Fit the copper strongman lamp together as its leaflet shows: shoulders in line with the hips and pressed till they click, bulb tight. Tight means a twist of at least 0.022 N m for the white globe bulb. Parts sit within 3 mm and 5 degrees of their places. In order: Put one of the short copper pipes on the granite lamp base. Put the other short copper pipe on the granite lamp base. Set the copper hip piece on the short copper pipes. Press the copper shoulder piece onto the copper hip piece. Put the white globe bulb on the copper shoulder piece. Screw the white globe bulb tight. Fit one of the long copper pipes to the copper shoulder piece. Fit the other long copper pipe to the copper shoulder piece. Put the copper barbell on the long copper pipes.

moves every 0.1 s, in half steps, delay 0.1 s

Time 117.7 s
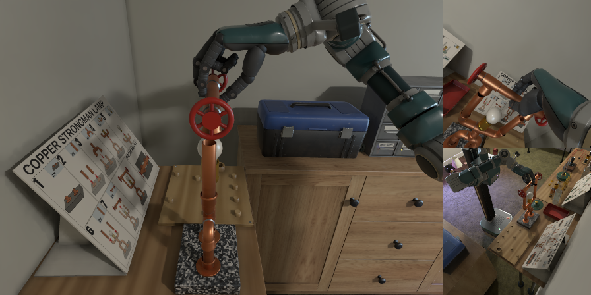C528 R495528356454589500411454495017t516529625i522562626m506562625r490540566l478539559e578514430

hold
hold
R501500497
hold
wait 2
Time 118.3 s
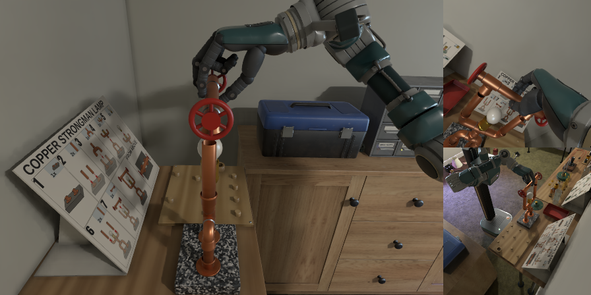C528 R495529356454589500411454495017t516529625i522562626m506562625r490540566l478539559e578514430

R501506497499502498500
R499514498
R499520498
R501520497
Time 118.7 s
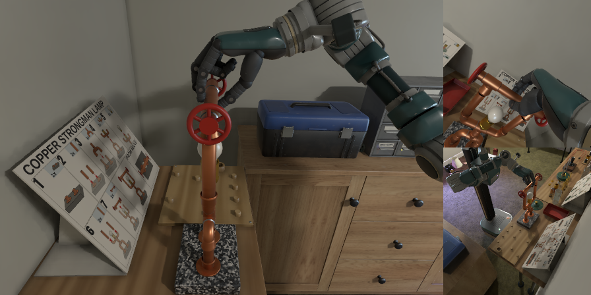C528 R494531356455589500411455496017t516529625i522562626m506562625r490540566l478539559e577514430

R504520499500500500500
R504520499
R503518497
R503516497
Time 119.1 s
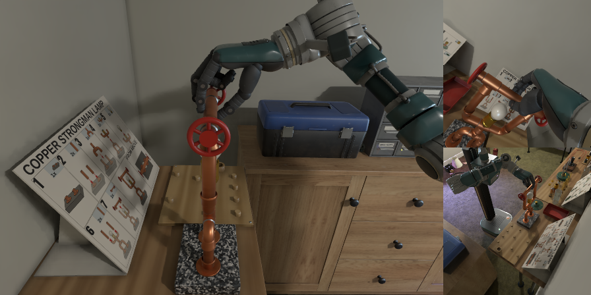C528 R494536356455589500411455496017t516529625i522562626m506562625r490540566l478539559e576516431

R503510497
hold
hold
hold
Rt499501500i499499500m499499500
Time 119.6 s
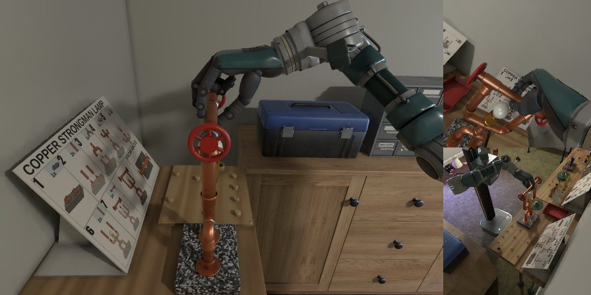C528 R494537356455589500411455496017t516530625i522562626m506562625r490540566l478539559e576517431

R502500499t499500500i500499500m499500500
R502498499t500499500i500501500m500501500e504496501
R504494499
R510482497t501499500i500502500m501502500
R518468496t500498500i500503500m500503500
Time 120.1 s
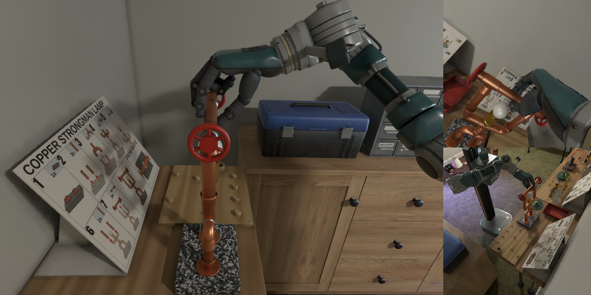C528 R494537356455590500411455496021t516528625i522563626m506563626r490540566l478539559e577516431

R523458499t500495500i500506500m500506500
R526454502t499490500i501511500m500511500
R529450520t499486500i501515500m500514500
R534452540t499486499i501515499m500515499
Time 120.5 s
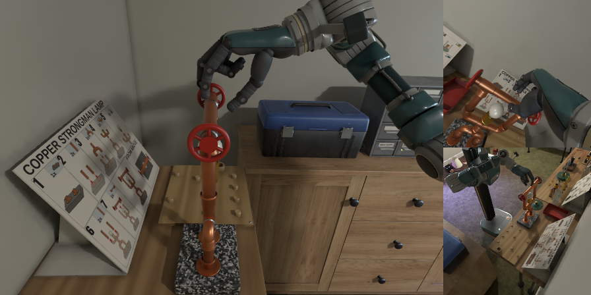C528 R498529357455589500411455496036t515521625i522572626m506572626r490540566l478539559e579514431

R535458564i501510499e543524541
R536468579m500505500e541542548
R533474584t500499500i501501500e532554548
R528478575
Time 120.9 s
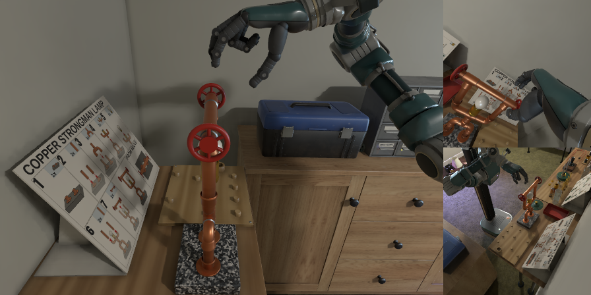C528 R505521371455589500411455496060t515509624i523584625m506584625r490540566l478539559e586519438

R522482554
R517488534
R509492516
hold
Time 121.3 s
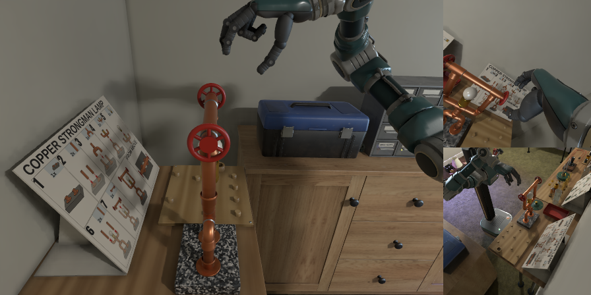C528 R509518381455589500411455496060t515509624i524584625m506584625r490540566l478539559e590526444

hold
hold
hold
hold
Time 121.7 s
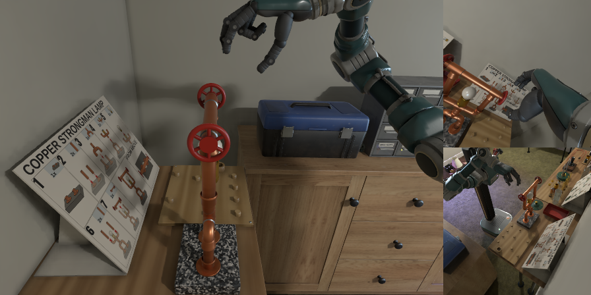C528 R509518382455589500411455496060t515509624i524584625m506584625r490540566l478539559e591526444

hold
hold
hold
hold
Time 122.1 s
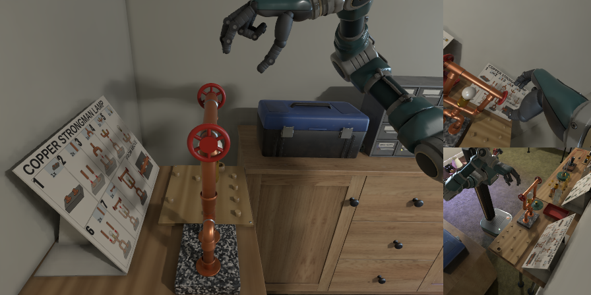C528 R509518382455589500411455496060t515509624i524584625m506584625r490540566l478539559e591526444

done
